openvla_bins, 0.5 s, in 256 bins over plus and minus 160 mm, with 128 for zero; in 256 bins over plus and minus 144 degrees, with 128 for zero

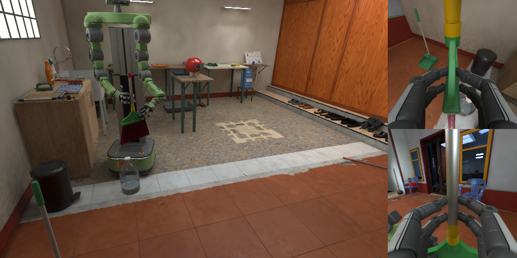R -467 -218 1633, 75 28 -60, -66 28 -70, 15, tips 18 -14 145, 18 16 146, -18 16 146, -18 -15 145. L -428 -99 1731, -59 70 -40, -74 -28 62, 5, tips 18 10 146, 18 -12 146, -18 -20 146, -18 19 146. Base. Camera 1347, 2 -92 -39

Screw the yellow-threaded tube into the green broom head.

128 128 128 128 123 126 1 128 128 128 128 129 129 128 128 128 128 128 128 128 128 128 128 128 128 0 128 128 128 128 128 128 128 128 128 128 128 128 128 128 128
